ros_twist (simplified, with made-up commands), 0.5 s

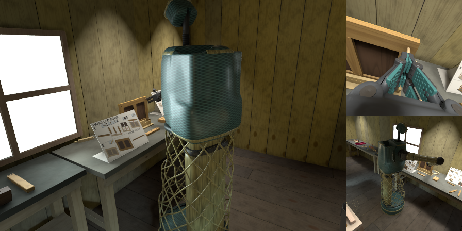R 828 -132 269, 85 35 -40, 38 -92 0, 0. Base. Camera -1016 832 738, 79 -53 -29, -57 -82 -4

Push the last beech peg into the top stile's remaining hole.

twist: {linear: {x: -0.102, y: 0.029, z: -0.076}, angular: {x: 0.10, y: 0.40, z: -0.19}}
gripper: {position: 0.022}
cmd_vel: {linear: {x: 0.000, y: 0.000}, angular: {z: -0.002}}
